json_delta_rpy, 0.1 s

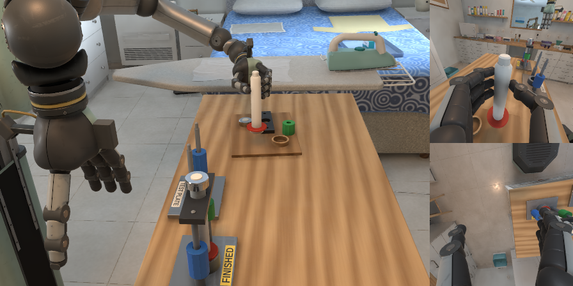R 433 -439 1161, 0 0 -100, 0 100 0, 126, tips 0 -75 145, 23 74 147, 0 74 147, -23 74 147. L 562 292 1049, 31 -94 -14, -95 -32 0, 23, tips 0 21 144, 23 -19 146, 0 -19 146, -23 -19 146. Base. Camera 699 -846 1494, -20 86 -47, 98 19 -6

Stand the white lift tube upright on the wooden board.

{"left": {"position": {"x": 0.1, "y": 0.1, "z": -5.1}, "grip": 0.06}}
